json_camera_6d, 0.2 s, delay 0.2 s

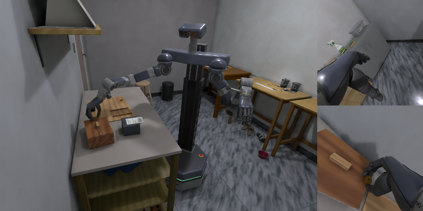R -422 78 1138, -3 90 43, -88 19 -44, 18, tips 7 29 124, 32 58 125, 12 67 125, -10 41 61, -21 40 55. L 484 82 1028, -9 96 25, 28 -22 94, 96, tips 15 12 123, 21 -106 124, 4 -106 125, -13 -107 122, -28 -104 102. Base. Camera 680, 3 -90 -44
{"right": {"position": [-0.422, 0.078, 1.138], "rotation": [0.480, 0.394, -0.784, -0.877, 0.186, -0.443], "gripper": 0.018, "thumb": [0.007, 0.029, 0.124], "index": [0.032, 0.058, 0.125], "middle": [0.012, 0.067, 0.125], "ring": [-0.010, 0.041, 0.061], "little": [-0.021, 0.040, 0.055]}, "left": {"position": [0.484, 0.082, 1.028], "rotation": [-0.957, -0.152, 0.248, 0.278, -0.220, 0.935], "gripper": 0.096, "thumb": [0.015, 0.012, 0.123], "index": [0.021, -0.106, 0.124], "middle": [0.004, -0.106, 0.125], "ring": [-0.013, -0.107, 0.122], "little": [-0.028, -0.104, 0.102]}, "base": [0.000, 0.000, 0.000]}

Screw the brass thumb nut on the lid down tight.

{"right": {"position": [-0.422, 0.078, 1.138], "rotation": [0.480, 0.393, -0.784, -0.877, 0.186, -0.443], "gripper": 0.000, "thumb": [0.018, 0.048, 0.120], "index": [0.025, 0.050, 0.122], "middle": [0.009, 0.053, 0.121], "ring": [-0.010, 0.041, 0.061], "little": [-0.021, 0.040, 0.055]}, "left": {"position": [0.484, 0.082, 1.028], "rotation": [-0.957, -0.152, 0.249, 0.278, -0.220, 0.935], "gripper": 0.096, "thumb": [0.015, 0.012, 0.123], "index": [0.021, -0.106, 0.124], "middle": [0.004, -0.106, 0.125], "ring": [-0.013, -0.107, 0.122], "little": [-0.028, -0.104, 0.102]}, "base": [0.000, 0.000, 0.000]}
